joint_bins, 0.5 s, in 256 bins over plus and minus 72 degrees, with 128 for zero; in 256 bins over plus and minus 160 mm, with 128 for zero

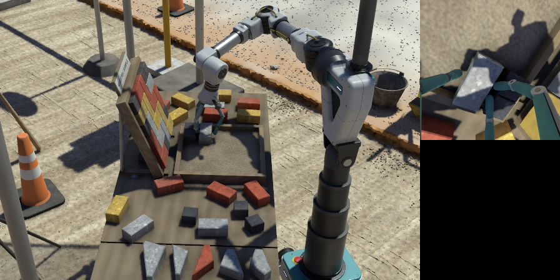R joints 78 86 -91 115 -107 70 -130, 427 -413 907, 21 -7 -97, 93 -30 22, 50, tips 0 -64 200, 13 7 198, -14 7 199. Torso joints 406. Base. Camera 931 1558 2288, -22 -79 -58, -96 27 0

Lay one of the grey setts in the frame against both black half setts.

129 125 131 122 131 130 124 73 128 128 128 127 128 129 129 128 129 128 128 128 128
